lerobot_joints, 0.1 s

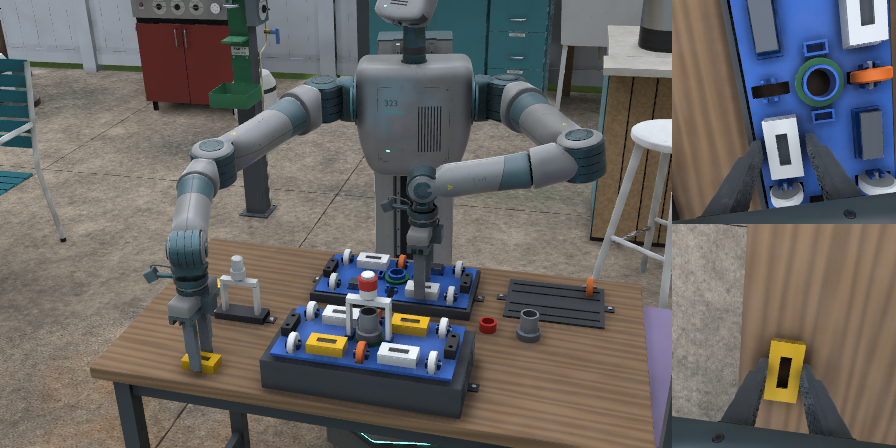R joints 84 34 -92 44 -90 82 -67, 781 -431 21, 0 0 -100, -97 23 0, 40. L joints 91 21 -100 112 87 -81 -9, 512 27 48, 0 0 -100, -98 19 0, 56. Torso joints 650. Base. Camera 2129 25 994, -89 -11 -44, -10 99 -4
{"right_j1.pos": 84.2, "right_j2.pos": 34.3, "right_j3.pos": -92.2, "right_j4.pos": 43.9, "right_j5.pos": -89.5, "right_j6.pos": 82.4, "right_j7.pos": -67.1, "right_grip.pos": 31, "left_j1.pos": 90.8, "left_j2.pos": 20.5, "left_j3.pos": -100.0, "left_j4.pos": 111.7, "left_j5.pos": 87.0, "left_j6.pos": -80.8, "left_j7.pos": -9.4, "left_grip.pos": 44, "t1.pos": 649.7, "forward.pos": 0.0, "left.pos": 0.0, "turn_left.pos": 0.0}

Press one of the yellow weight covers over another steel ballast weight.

{"right_j1.pos": 84.1, "right_j2.pos": 34.2, "right_j3.pos": -92.2, "right_j4.pos": 43.7, "right_j5.pos": -89.4, "right_j6.pos": 82.4, "right_j7.pos": -67.2, "right_grip.pos": 23, "left_j1.pos": 90.8, "left_j2.pos": 20.6, "left_j3.pos": -100.1, "left_j4.pos": 111.7, "left_j5.pos": 86.9, "left_j6.pos": -80.7, "left_j7.pos": -9.3, "left_grip.pos": 44, "t1.pos": 649.6, "forward.pos": 0.0, "left.pos": -0.1, "turn_left.pos": 0.0}
